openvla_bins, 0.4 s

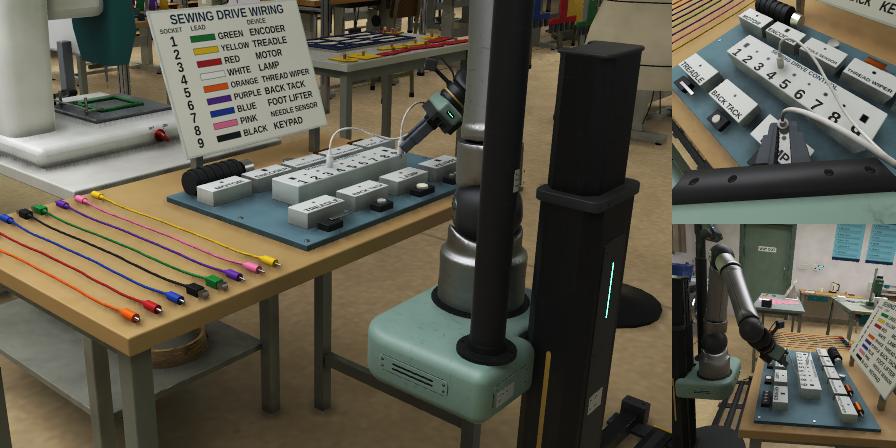R 143 -162 1712, -72 66 20, -5 -34 94, 12. Base. Camera 539, 1 -94 -34

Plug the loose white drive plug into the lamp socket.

127 143 133 128 128 128 0 128 128 128
